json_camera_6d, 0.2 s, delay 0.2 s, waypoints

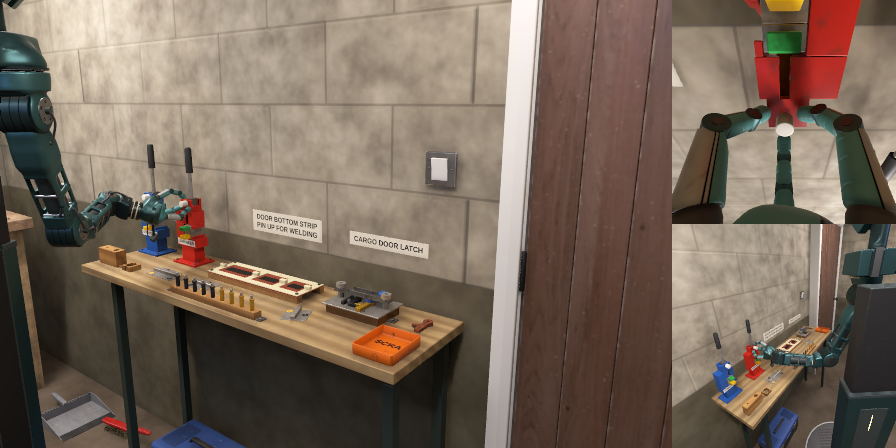R -526 -66 1873, 62 -20 76, -69 -61 40, 37, tips 0 -27 153, 23 13 152, -23 13 153. Base. Camera 577, -1 -97 -23
{"arm": {"position": [-0.526, -0.066, 1.873], "rotation": [-0.383, 0.771, 0.509, -0.687, -0.606, 0.401], "gripper": 0.037, "thumb": [0.000, -0.027, 0.153], "index": [0.023, 0.013, 0.152], "middle": [-0.023, 0.013, 0.153]}, "base": [0.000, 0.000, 0.000]}

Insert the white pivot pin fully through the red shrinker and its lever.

{"arm": {"position": [-0.555, -0.057, 1.836], "rotation": [-0.385, 0.774, 0.503, -0.685, -0.605, 0.405], "gripper": 0.037, "thumb": [0.000, -0.026, 0.152], "index": [0.023, 0.013, 0.153], "middle": [-0.023, 0.013, 0.153]}, "base": [0.000, 0.000, -0.001]}
